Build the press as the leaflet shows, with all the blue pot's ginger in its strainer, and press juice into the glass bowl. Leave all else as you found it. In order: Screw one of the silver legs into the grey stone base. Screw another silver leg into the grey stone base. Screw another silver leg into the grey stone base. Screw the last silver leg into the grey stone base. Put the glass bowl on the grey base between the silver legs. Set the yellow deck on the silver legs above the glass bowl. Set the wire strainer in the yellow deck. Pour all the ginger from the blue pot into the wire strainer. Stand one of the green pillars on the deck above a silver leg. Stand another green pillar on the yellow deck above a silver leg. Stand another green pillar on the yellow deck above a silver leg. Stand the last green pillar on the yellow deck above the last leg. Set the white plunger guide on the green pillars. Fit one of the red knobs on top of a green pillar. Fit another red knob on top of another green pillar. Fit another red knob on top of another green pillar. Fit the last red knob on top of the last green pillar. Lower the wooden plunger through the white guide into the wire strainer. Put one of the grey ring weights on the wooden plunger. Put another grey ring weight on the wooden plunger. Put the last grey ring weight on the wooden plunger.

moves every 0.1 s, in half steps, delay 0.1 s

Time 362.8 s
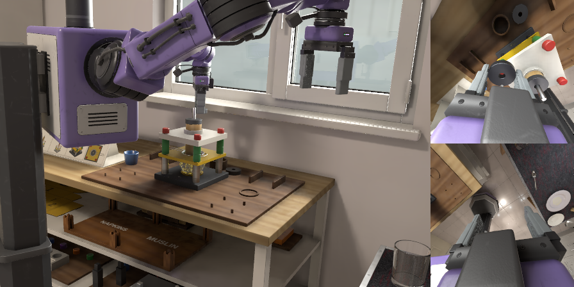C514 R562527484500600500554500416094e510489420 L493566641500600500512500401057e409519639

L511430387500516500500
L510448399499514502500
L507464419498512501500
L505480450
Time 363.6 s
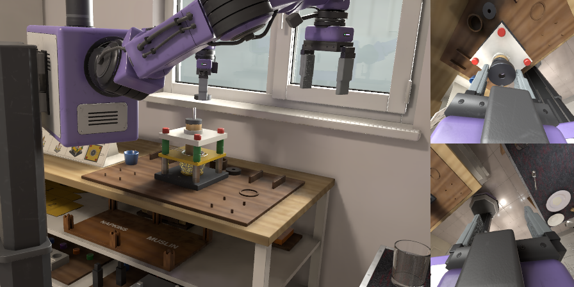C514 R562527484500600500554500416094e510489420 L495554620500600500501500400057e414513638

hold
hold
hold
hold
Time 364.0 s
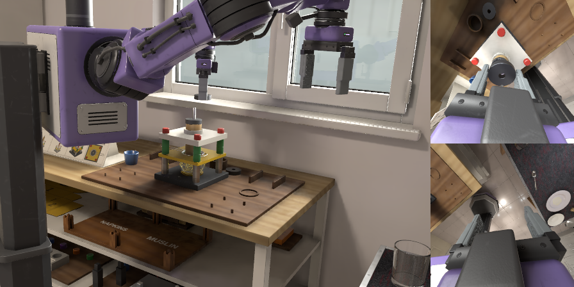C514 R562527484500600500554500416094e510489420 L495554619500600500501500400057e414513638

hold
hold
hold
hold
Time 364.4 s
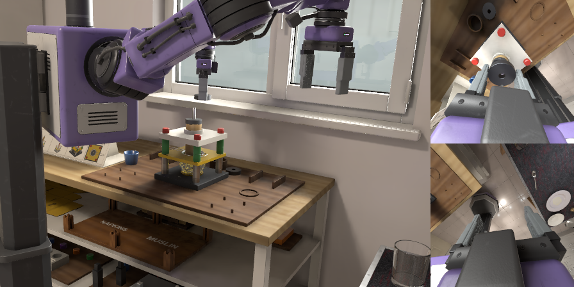C514 R562527484500600500554500416094e510489420 L495554619500600500501500400057e414513638

hold
L481506501e486514505
L464516503502500501500e466518510
L456528503
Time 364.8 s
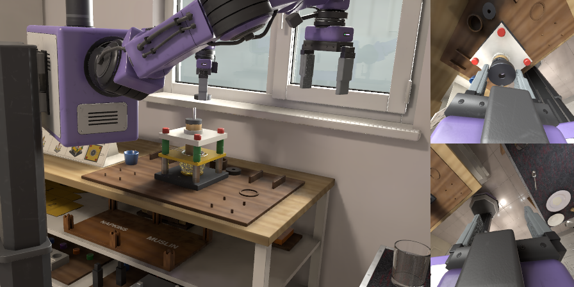C514 R562528484500600500554500416094e510489420 L494554619500600500501500400057e412514638

L462534504
L475534502
L487532501
L497532497
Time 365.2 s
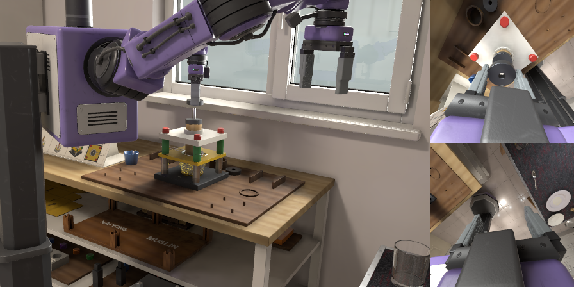C514 R562527484500600500554500416094e510489420 L488559620500600500501500400057e408516639

L501536496
L500544494
L500546494
L499540496
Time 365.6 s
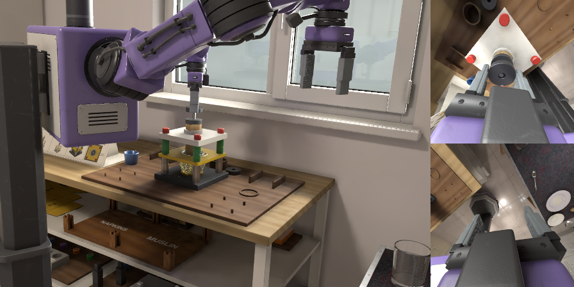C514 R562527484500600500554500416094e510489420 L488567620500600501501501400057e407519639

L499530498
L501516498
L499508498
hold
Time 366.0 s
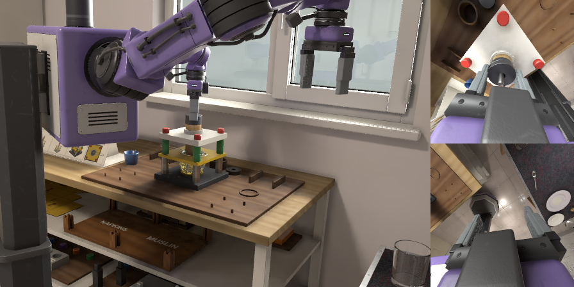C514 R562527484500600500554500416094e510489420 L488572619500600500501500400057e407521639

hold
L499502502
Le500506500
hold
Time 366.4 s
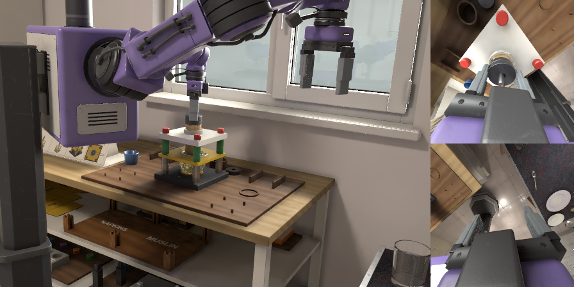C514 R562527483500600500554500416094e510489420 L488572619500600500501500400057e407521639

hold
hold
hold
hold
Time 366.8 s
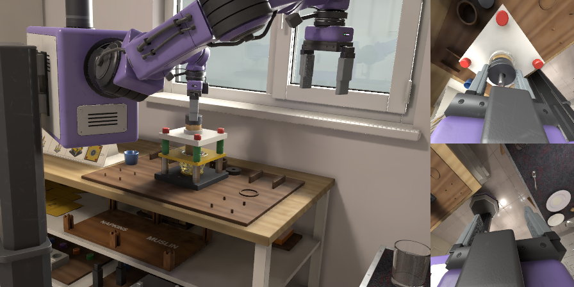C514 R562527483500600500554500416094e510490420 L488572619500600500501500400057e407522639

L500498500500500500500
hold
hold
hold
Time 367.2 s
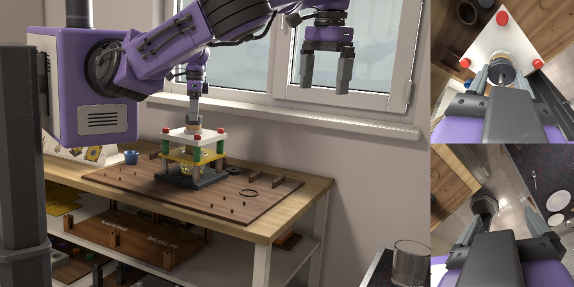C514 R562527484500600500554500416094e510490420 L488572619500600500501500400057e407521639

hold
hold
hold
hold
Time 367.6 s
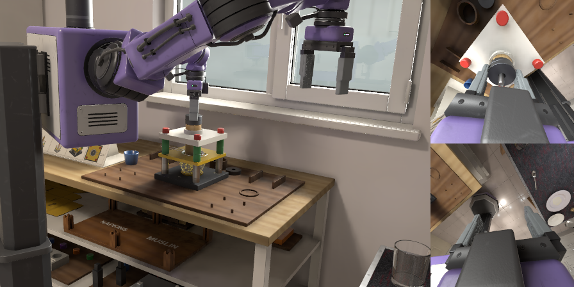C514 R562527484500600500554500416094e510490420 L488572619500600500501500400057e407521639

hold
L500500500500500500513
hold
hold
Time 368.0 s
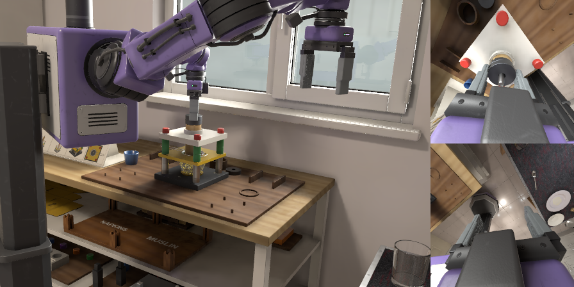C514 R562527484500600500554500416094e510490420 L488572619500600500501500400070e407521639

hold
L500490500
L499474502502500501500
L499450502
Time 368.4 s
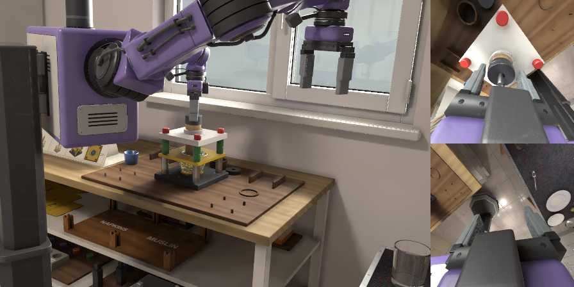C514 R562527484500600500554500416094e510490420 L488571619500600500501500400070e407521639

L499424502
L500414500e507466498
L500420500e505468497
L498442499
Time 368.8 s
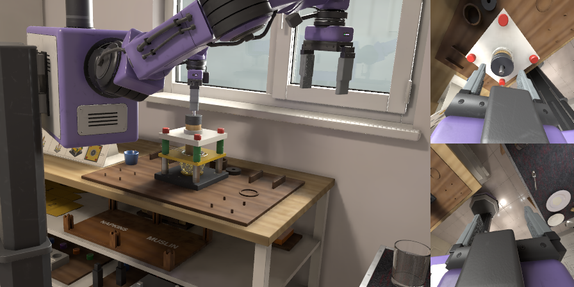C514 R562527484500600500554500416094e510489420 L488559619500600501501501400070e408515639

L500468500
hold
hold
hold
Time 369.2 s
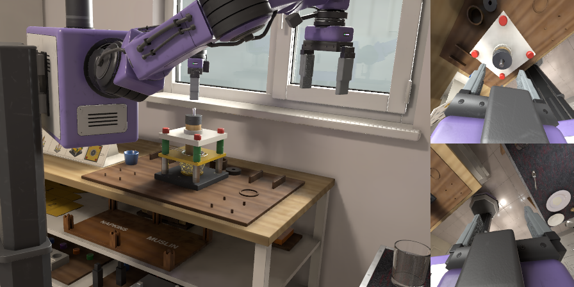C514 R562527484500600500554500416094e510490420 L488553619500600501501501400070e408513639

hold
B500500498
B500500487
B500500469
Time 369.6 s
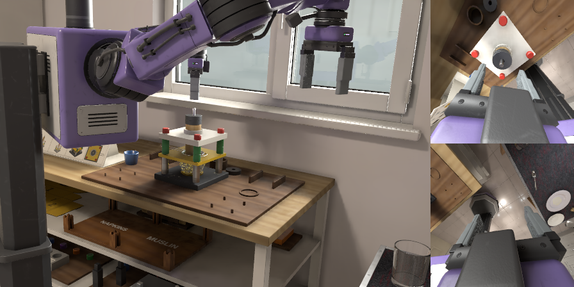C514 R562527483500600500554500416094e509490419 L489553619500600501500501400070e410513639

R501500496 B500500451
R502502492 L503498495 B500500442
B500500440
R499500496 B500500446
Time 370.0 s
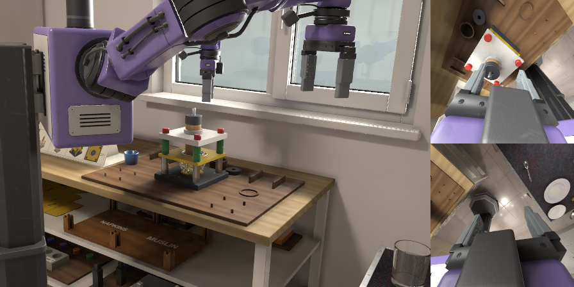C514 R557528461500600500541500409094e494490404 L505554606500600501486501401070e431513638

B500500459
R498498506 B500500478
hold
R500498508 L498502506
